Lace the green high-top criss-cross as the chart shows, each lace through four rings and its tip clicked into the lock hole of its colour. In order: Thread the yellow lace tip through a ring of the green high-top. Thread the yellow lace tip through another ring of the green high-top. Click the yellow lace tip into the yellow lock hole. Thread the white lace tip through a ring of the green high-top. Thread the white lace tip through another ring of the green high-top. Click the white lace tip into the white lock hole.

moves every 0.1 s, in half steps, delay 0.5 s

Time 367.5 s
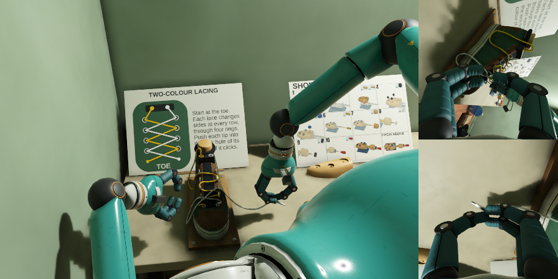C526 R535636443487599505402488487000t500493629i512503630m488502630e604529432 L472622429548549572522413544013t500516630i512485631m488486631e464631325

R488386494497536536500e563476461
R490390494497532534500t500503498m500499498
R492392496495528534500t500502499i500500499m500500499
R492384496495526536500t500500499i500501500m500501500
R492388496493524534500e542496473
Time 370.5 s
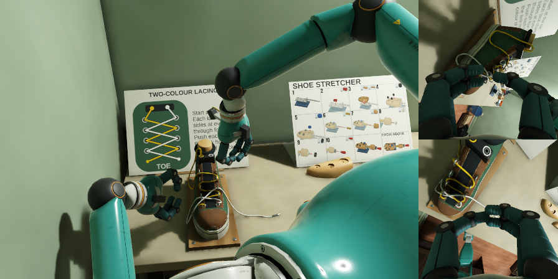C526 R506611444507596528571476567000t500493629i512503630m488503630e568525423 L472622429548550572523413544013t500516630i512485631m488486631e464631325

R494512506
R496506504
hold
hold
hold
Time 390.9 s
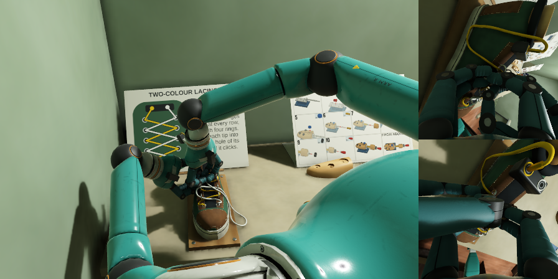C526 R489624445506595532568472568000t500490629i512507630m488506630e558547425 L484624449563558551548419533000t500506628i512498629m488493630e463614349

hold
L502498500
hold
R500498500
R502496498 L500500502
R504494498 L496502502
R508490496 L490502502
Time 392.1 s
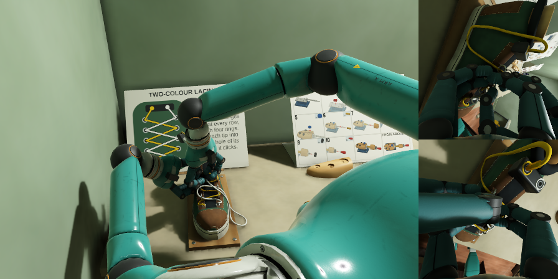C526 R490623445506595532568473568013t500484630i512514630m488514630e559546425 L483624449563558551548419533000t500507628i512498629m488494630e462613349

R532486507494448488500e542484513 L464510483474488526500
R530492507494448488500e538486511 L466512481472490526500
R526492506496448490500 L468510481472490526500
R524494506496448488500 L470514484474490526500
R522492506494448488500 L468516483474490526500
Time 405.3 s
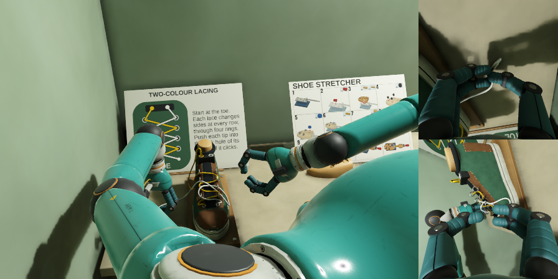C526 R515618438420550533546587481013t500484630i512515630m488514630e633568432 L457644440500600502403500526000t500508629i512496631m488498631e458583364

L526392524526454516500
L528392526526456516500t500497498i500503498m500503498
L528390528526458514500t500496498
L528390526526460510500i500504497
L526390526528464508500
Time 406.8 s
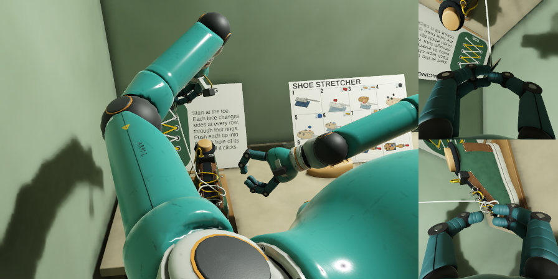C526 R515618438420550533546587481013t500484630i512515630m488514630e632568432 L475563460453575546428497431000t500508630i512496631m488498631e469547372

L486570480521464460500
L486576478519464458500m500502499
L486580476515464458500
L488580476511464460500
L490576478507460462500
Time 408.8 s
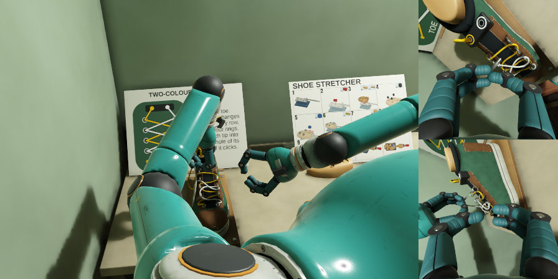C526 R515618438420550533546587481013t500484630i512515630m488514630e632568432 L485614449481596520570528434000t500508630i512496631m488498631e473585371

hold
hold
hold
hold
hold
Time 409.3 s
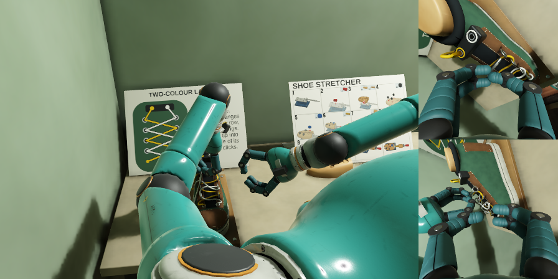C526 R515618438420550533546587481013t500484630i512515630m488514630e632568432 L487618451481596520570528434000t500508629i512496631m488498631e475586371

hold
R498502506 L500502500504498498500
R494506514 L502504498508494496500
R490514524500498500500 L502506496514488492500
R487518534 L504506496520484488500
R485520540502498500500 L508508498516488490500
R483518540502496500500 L508506500510492494500
R481514540 L510506504
R477510540500498500500 L512504504
R475504534500498500500 L512502504500500500500
R476498530500498500500 L512502504
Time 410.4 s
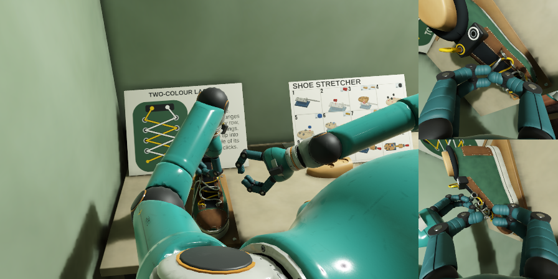C526 R512622445420550533546587481013t500484630i512515630m488514630e630569433 L488619450485594530578530445000t500508629i512496631m488498631e472594367

R476494522500498500500 L514502506
R478494516 L514502506m500503498
R484496508 L510504504t500496498
R490496504 L504502502t500497498
R496496502
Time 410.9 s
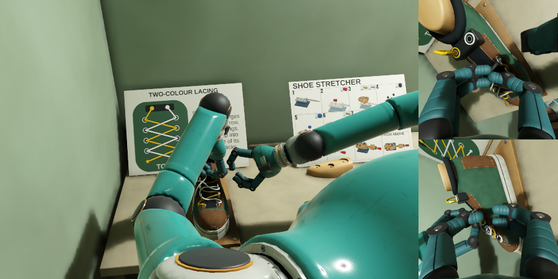C526 R506624455419550531547587483013t500484630i512515630m488514630e623568435 L490620451486593533580530448000t500508629i512496631m488498631e474594367

L502502500t500498499m500502499
R500500500
hold
Lt500497498m500503498
hold
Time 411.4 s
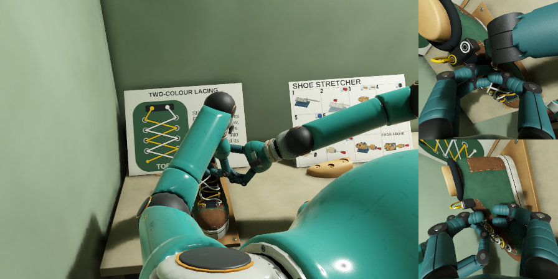C526 R501623458419550530547587484013t500484630i512515630m488514630e620567436 L493620452486593533580530448000t500508629i512496631m488498631e475594368

Lt500496498i500504497m500504498
Li500505497
Lt500495497
hold
R500500500500500496500
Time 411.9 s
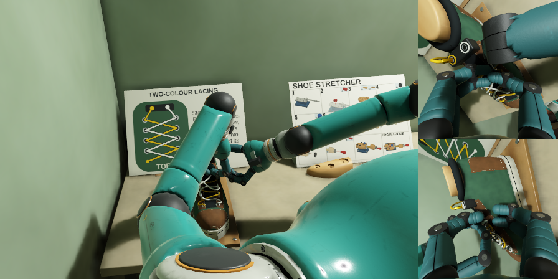C526 R501623458419550530547587483013t500484630i512515630m488514630e619567436 L493620452486593533580530448000t500508629i512496631m488498631e475594368

R498500498502502490500
R494500494504502480500
R492502494504502474500 Lt500496498
R490498494504502482500
R488498494 Lt500497498i500504497m500503498
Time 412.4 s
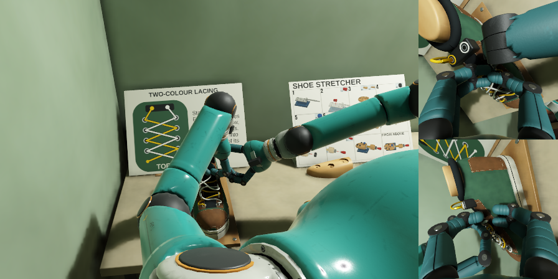C526 R501623458419550530547587483013t500484630i512515630m488514630e619566436 L493620452486593533580530448000t500507629i512496631m488497631e475594368

R490500496
R492498500 Lt500496498m500504498
R496498500 Lt500495497i500505497
hold
hold
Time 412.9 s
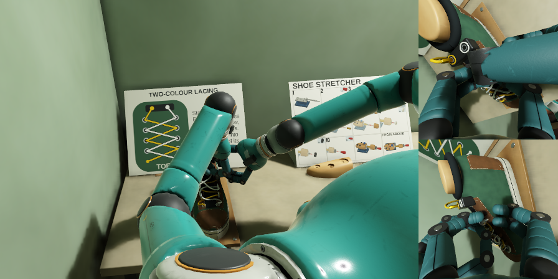C526 R500623456428561534560579486013t500484630i512515630m488514630e611558438 L493620452486593533580530447000t500507629i512496631m488498631e475594368

R498498500t500506500i500495500m500495500
R494498498
Rt500506500i500495500
Rt500504500i500495500m500495500
Rt500503500i500495500m500495500
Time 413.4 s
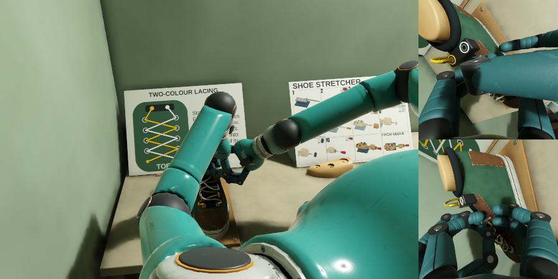C526 R498623456428561534560579485013t500484630i512515630m488514630e610558438 L493620452486593533580530447000t500507629i512496631m488497631e475594368

Rt500503500i500495500m500495500
Rt500500499i500500499m500499499
Rt500502498i500499499m500498498
Rt500504496i500498497m500496496
Rt500502498i500499499m500498498
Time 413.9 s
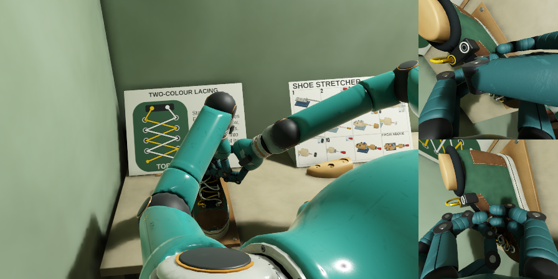C526 R498623456428561534560579485000t500491630i512508631m488508631e610558438 L493620452486593533580530448000t500507629i512496631m488497631e475594368

Rt500501500i500499500m500498499
Rt500501500
hold
hold
Rm500497499
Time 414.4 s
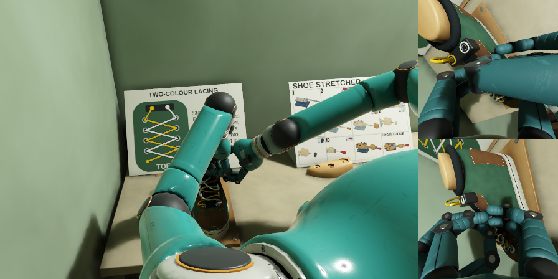C526 R498623455428561533560579485000t500493628i512505629m488507630e609558438 L493620452486593533580530448000t500507629i512496631m488497631e475594368

hold
hold
hold
hold
Lt500498498i500501497m500500498
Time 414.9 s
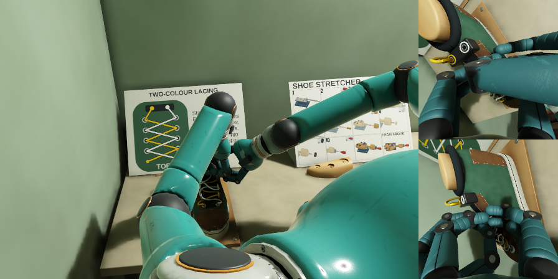C526 R498623455428561533560579485000t500493628i512505629m488507630e610558438 L493620452486593533580530448000t500507629i512496631m488498631e475594368

L500500502t500504500i500495499m500493500
Lt500508501i500490499m500489500
Lt500509501i500490500m500488501
Lt500508501m500493500
Lt500506501i500497500m500497500
Lt500505501
Lt500504502
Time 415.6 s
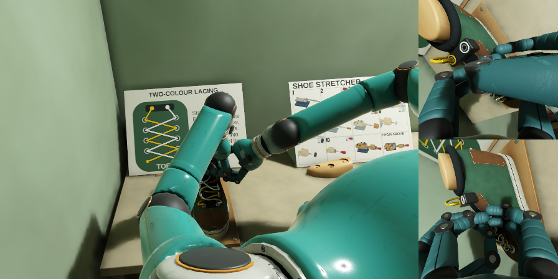C526 R498623456428561534560579485000t500493628i512505629m488507630e610558438 L493620452486593533580530448000t500509628i512492630m488493630e475594368

hold
hold
hold
R500498502 L500502498t500502502
R502500502 L500500498t500502503
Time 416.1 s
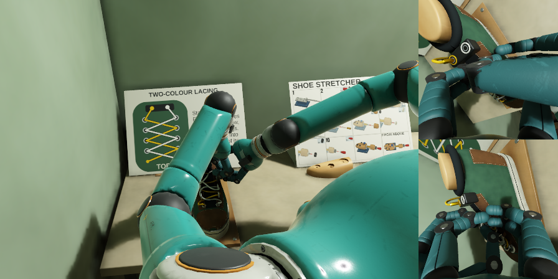C526 R498623455428561534560579485000t500493628i512505629m488506630e609558438 L493620452486593533580530448013t500516628i512486630m488486630e475594368

R506502502 L496498496
R512504504 L492492494
R516502506 L488484490502500500500t500500501
R524504504498500496500 L480472486504504496500t500498499
R532508501496500490500 L470468484506506492500
R536510497490500480500 L460468489512514482500
R540514495484502472500 L452474497520524472500t500499499
R540512495485502468500t500502499i500499500 L454482499525528466500
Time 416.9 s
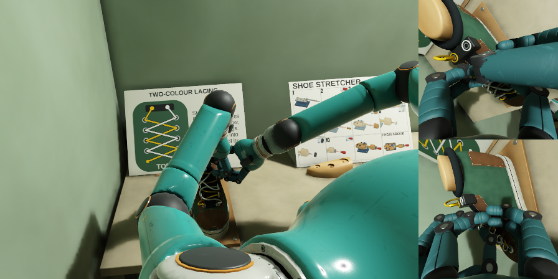C526 R499623456428561534560579485000t500493628i512505629m488506630e612558438 L492618451486593533580530447015t500518631i512486630m488486630e474594368

R538514493485502466500 L462494499525530464500
R536514493485502466500t500503499m500497499 L470502497527530464500
R536516495483500466500t500502499m500498499 L472510494527530464500
R536522495483500466500 L474514492527530464500
R536526493483502466500m500497499 L476514492525526468500
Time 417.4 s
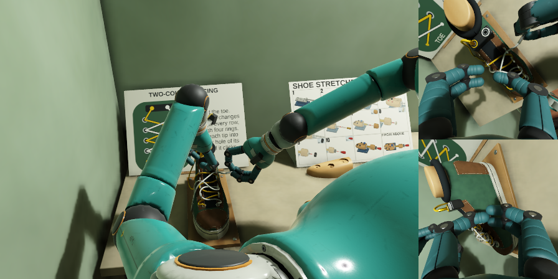C526 R509626456440575529572566479000t500493628i512505629m488506630e611545436 L483610449507589545576525440013t500516630i512486630m488486630e461599359

R538534493483502466500 L484512494518520476500
R542544495485500468500 L490506498512512484500
R546554495485500468500 L496504500
R546556493487502470500 L500502500500502498500
R540552495490502478500
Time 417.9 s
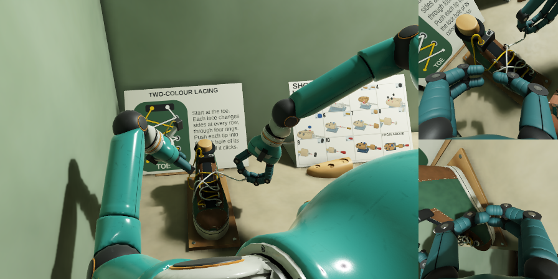C526 R521631454467593517588536470000t500494628i512504630m488506630e603539435 L475611447548566557564518425013t500516630i512486630m488486630e456609348

R534546497494500488500 L500500500500500500500
R528538496498500494500
R520528498e502508500
R512520498e500504500
R504512498e500504500
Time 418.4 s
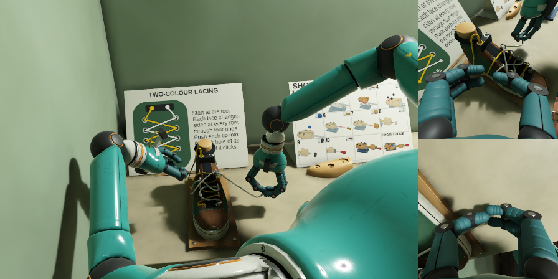C526 R533644452496600503594505466000t500493629i512504630m488506630e597546437 L474612447559557557559518421013t500516630i512486630m488486630e456610347

R504510498e502504502
Re502500500
hold
Rm500499500
hold
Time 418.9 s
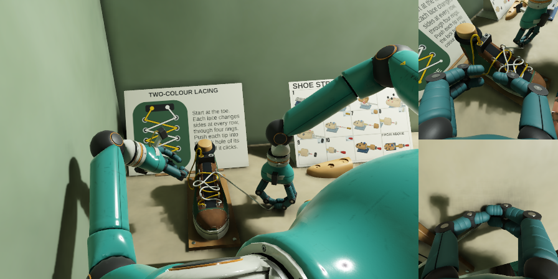C526 R539653451500600501594500466000t500493629i512504630m488505630e598549437 L474612447559557557559518421013t500516630i512486630m488486630e456610347

R500500500
Rt500502499
Rt500501500
Rt500499500i500501500m500501500
Rt500498500i500502500m500502500
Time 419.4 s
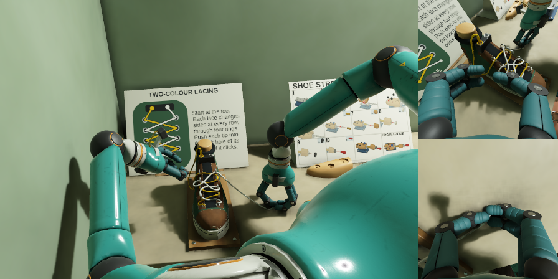C526 R539653451500600501594500466000t500493628i512504630m488505630e598549437 L474612447559557557559518421013t500516630i512486630m488486630e456610347

Rt500496500i500504500m500504500
Rt500495500i500505500m500505500
Rt500488501i500513501m500514501
Rt500485501i500516501m500517500
Rt500487501m500520500
Rt500490500i500509500m500516499
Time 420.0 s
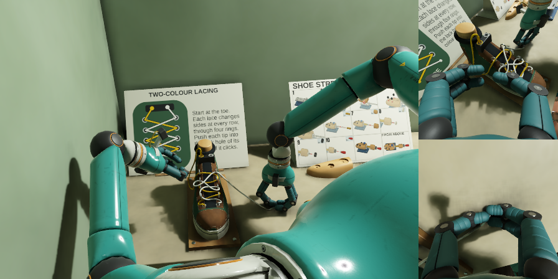C526 R539653451500600501594500466000t500492629i512505630m488506630e598549437 L474612447559557557559518421013t500516630i512486630m488486630e456610347

Rt500493500i500505500m500504500
Rt500494501i500504501m500497501
Ri500503501
R500500500t500499501m500495501
R500500500t500503500i500501500m500500501
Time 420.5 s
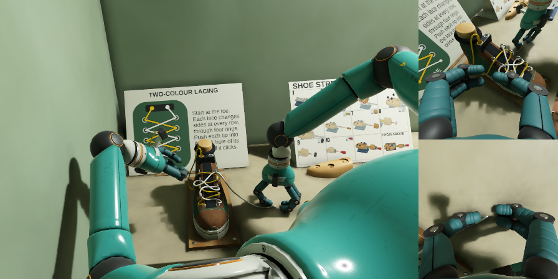C526 R539653451500600502594500466030t500477629i512521630m488525630e598549437 L474612447559557557559518421013t500516630i512486630m488486630e456610347

R500492500t500507499i500498500m500500499
R500484500500502500500t500509498i500495499m500499499
R494470498500514500500t500508497i500494498m500497498
R488460496500530500500t500505498m500497499
R484464494500550500500t500496501i500502501m500500501e490474496
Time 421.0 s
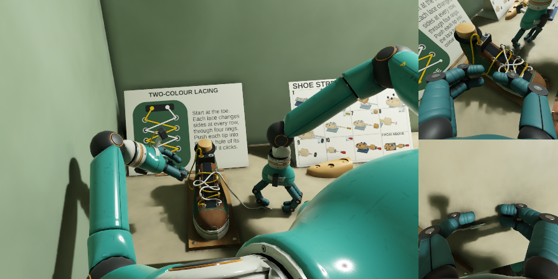C526 R539653451500600501594500466038t500470630i512525631m488524630e598549437 L474612447559557557559518421013t500516630i512486630m488486630e456610347

R482476492500564500500e482478496
R480490490498568500500e476488496
R478496492500570500500t500498501e474492496 L500498500
R478500492500570500500e472494496
R478502490498570500500e472496498
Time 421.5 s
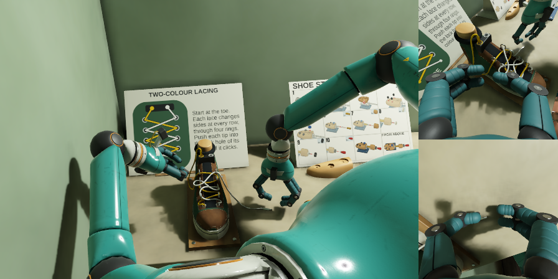C526 R538646451500600502587501451024t500480627i512520629m488522629e598544436 L474612447559557557559518421013t500516630i512486630m488486630e456611347

R476500492500570500500e474494496
R480504492500570500500e474498496
R480502492500566502500e476494494
R482508492500562502500
R486508494500548500500
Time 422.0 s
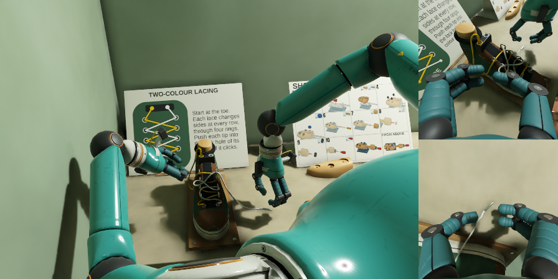C526 R532644448501600501538501408032t500475629i512523631m488523630e591541435 L474612447559557557559518421013t500516630i512486630m488486630e456611347

R490504496500530500500
R496502498
R500500500502504500500
hold
hold
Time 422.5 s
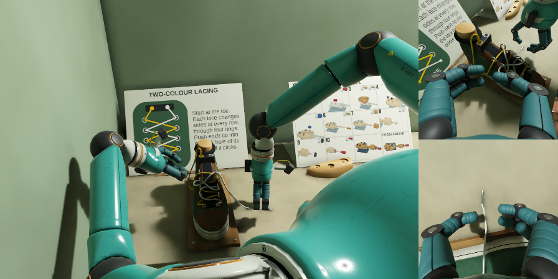C526 R526645446500600501477501403032t500475629i512523631m488523630e585541434 L474612447559557557559518421013t500516630i512486630m488486630e456610347

hold
R500502502498504500500t500495500i500506500m500506500
R502504504498510502500
R504506506500520502500
R506506510500530500500m500502500
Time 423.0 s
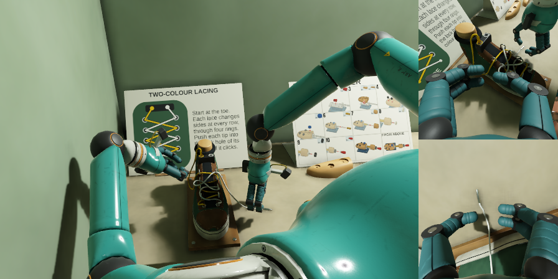C526 R526645446500600502468502405032t500475629i512523631m488523630e584540434 L474612447559557557559518421013t500516630i512486630m488486630e456610347

R506508512500534500500e494498500
R506510512500534500500
R506514512500532500500
R506516514500528500500
R506524508500516500500
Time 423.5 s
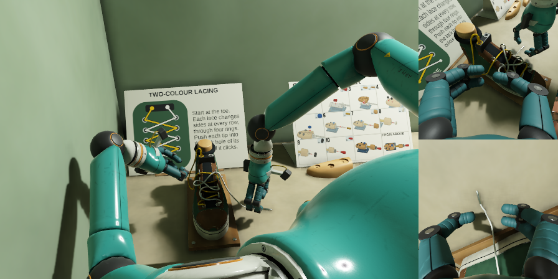C526 R526646447500600501454501411042t500470629i512529631m488529630e584541434 L474612447559557557559518421013t500516630i512486630m488486630e456610347

R502526502
R500520498
R498514498
R500508500
hold
